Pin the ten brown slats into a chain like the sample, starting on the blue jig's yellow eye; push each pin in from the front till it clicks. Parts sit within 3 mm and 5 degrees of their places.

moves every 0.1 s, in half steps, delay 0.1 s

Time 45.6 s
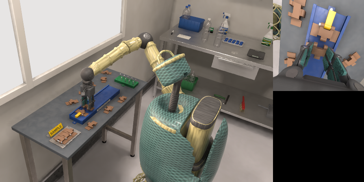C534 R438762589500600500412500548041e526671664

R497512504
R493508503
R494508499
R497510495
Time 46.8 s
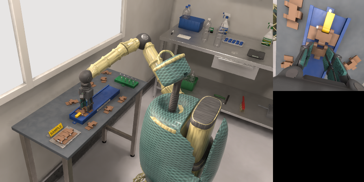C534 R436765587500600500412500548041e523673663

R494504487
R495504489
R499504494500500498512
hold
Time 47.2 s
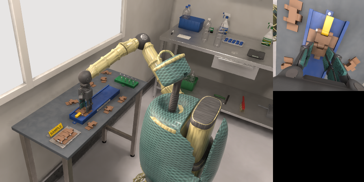C534 R435765585500600500412500548041e521672662

hold
hold
R500496500
R500482500
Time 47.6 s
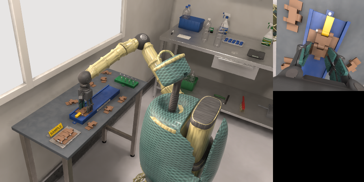C534 R436766585501600501412500548054e521672661

R502464502
R508452517504504499500
R517454535509508495490
R532470561518512488500
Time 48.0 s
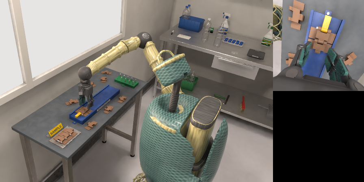C534 R436759587501600502413500549054e524670661

R540484585525514483500
R546494598527518482500
R552498604529520480500
R553498607529520478500
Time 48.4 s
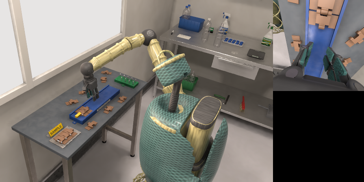C534 R444754604512598517419500558044e531664662

R551498606528520476500
R551498606526520473500
R551498606526520473500
R552498604526518473500e510484489
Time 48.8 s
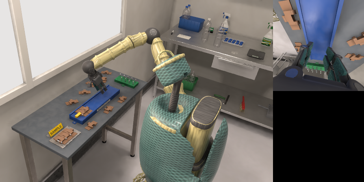C534 R458754630535587533430501571044e537661662

R550498602526518473500e503462464
R552498604524520471500e490438430
R552496604522520471500e481442422
R552494604522520471500e470458429
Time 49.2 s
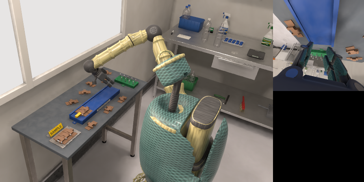C534 R468754650554574540440502580044e538654656

R550496604520518471500e455470431
R551496606521518469500e442482429
R548496600519518468500e434496436
R545496591516516472500e431508444
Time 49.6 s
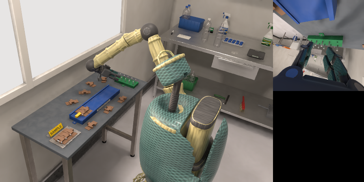C534 R481753676577550539455501589044e530647641

R537496578514514476500e443516463
R525498552509508483500e458516480
R514500530505504491500e472510484
R508500513e483506490
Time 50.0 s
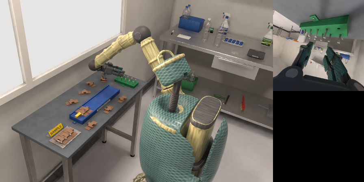C534 R487752690587536534463501593044e518649633

R501498504
hold
hold
R500518500500500498478
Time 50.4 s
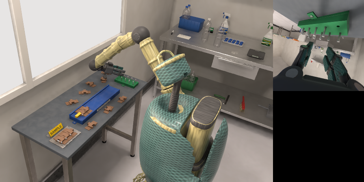C534 R488752692588534534464500593044e517650632

R500534500
R498536500
R500528498
R500518498
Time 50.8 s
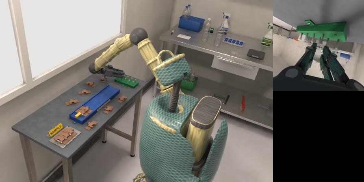C534 R488758692588533534464501593022e514653634

R500510500500500500478
hold
R500502500
hold
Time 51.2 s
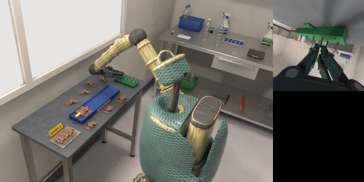C534 R488760692588533534464500593008e513655634

R500498498
R500478500
R500454498500500502500
R498438486499502506500
R494440469497506510500
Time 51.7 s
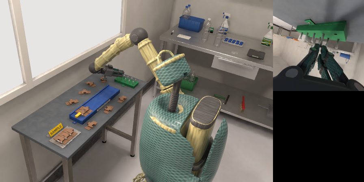C534 R488757692588533534464501593008e515652633

R485462439493512519500
R479490410490518529500e533466481
R475504393489522535500
R470510385490524539500
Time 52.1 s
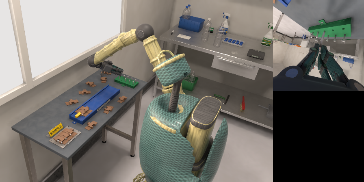C534 R485748679584547525471500596008e523644629

R470512385490524541500
R470512385492526541500
R471512383494526542500e570484534
R471512383496524542500e587506585
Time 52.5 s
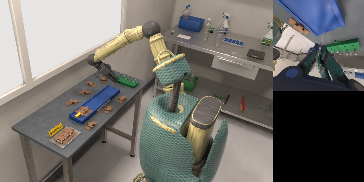C534 R479750654569571508488500599008e533637626

R472512385496526544500e587524608
R472512387498526544500e576536606
R469510382500526542500e559546597
R469510382502524543500e538534562
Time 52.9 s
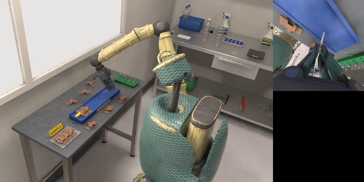C534 R472753629544590498506499600008e550640645

R470512387504524543500e520516529
R469510382506526541500e507492493
R470510385506524539500e497468453
R470514389508522540500e486466443
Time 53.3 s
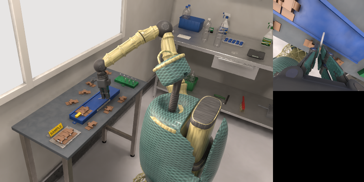C534 R465755604514599498524499597008e554643650

R472516403509520536500e479462432
R475520420508518529500e475454407
R477524432509514523500e472454397
R480528443509512520500
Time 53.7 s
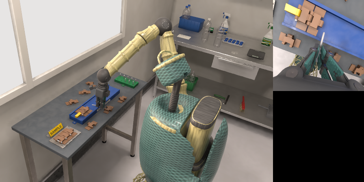C534 R459758583489599505539500592008e549633633

R480530455508510517500
R483528461506508515500
R488520472505506511500
R493512481503504508500
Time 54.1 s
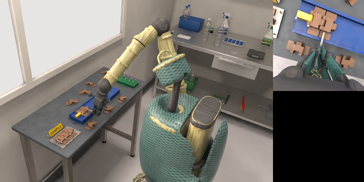C534 R455764572477596512546500589008e543626611

R495506491
hold
hold
R498502502
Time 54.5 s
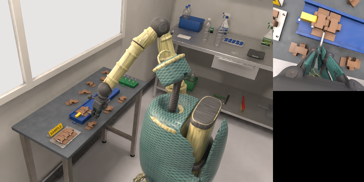C534 R454766569473595514547500588008e541624603

R495502503
R493502505
R493500505
R492498503
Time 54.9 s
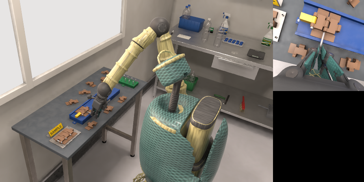C534 R453766570474595514547500588008e541625604

R492498503
R493500503
hold
hold
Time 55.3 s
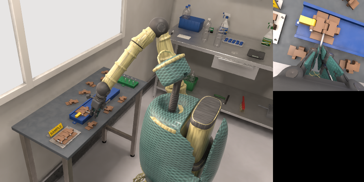C534 R451766571474595514547500588008e540625605

hold
R498500500
R494500501
R490500503
R489500505
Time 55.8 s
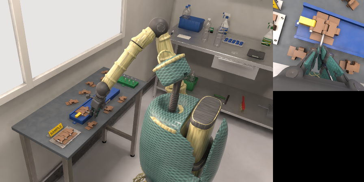C534 R450766571474595514547500588008e539626605

R489500508
R486500510
R489500508
R493500505500502500510
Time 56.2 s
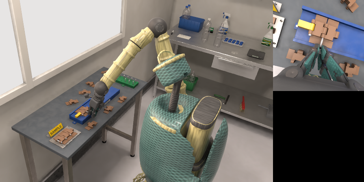C534 R448766573474595514547500588008e538627607

hold
hold
R498502502
R500502500500500498500
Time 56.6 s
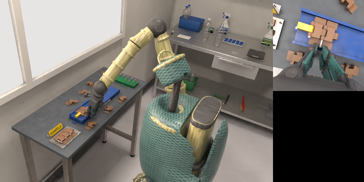C534 R447766573474596514548500588017e537627607

R504500499492500487500
R509498495486500474500
R508498497482500469500
R507498493482500469500
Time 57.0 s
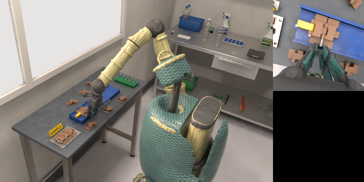C534 R448766573480597511548500588018e535632618

R507496491486498474500
R505496495490498482500
R502498498495500491500
hold
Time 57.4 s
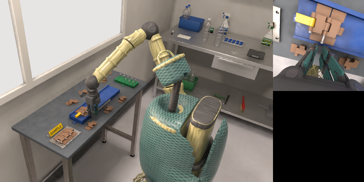C534 R449765572502600499548500588018e529641631

hold
R500500500500500500482
hold
hold
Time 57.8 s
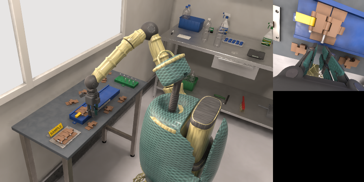C534 R449765572503600498548500588017e529642632

hold
R498500500
R489502506
R480502511e492504499
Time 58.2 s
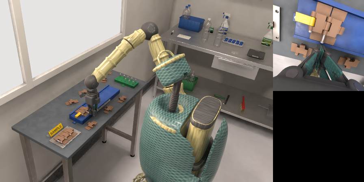C534 R449765572503600498548500588000e529642632

R478502513
R476502511
R476502513
R478500511
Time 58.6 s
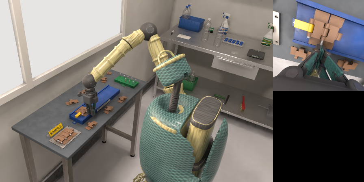C534 R446766574504600498548500588000e527643632

R484500510
R487500508
R485502508
R485502508
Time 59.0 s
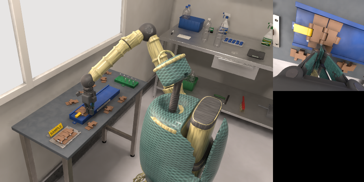C534 R444766575505600498548500588000e526644633

hold
hold
R495500503
R504500499
R513496494
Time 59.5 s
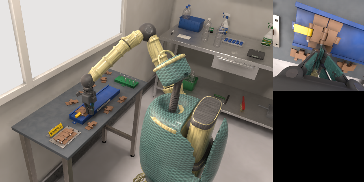C534 R444766575504600498548500588000e526644633

R520490489500496500500
R514484488500474500500
R504484488500450502500
R500484488500440502500
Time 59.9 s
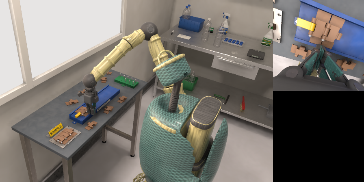C534 R447764573503600498540500592000e528643634

R502482488500440500500
R504482486500440500500e493520521
R502484486500440500500
R502486488500440500500
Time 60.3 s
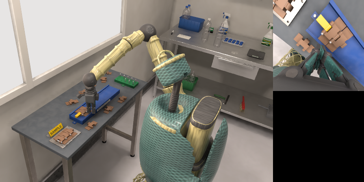C534 R447760571503600499501500600000e527648640

R501488490500440500540
R502494488500438502540
R502496486500438502540
R502498486500438500540
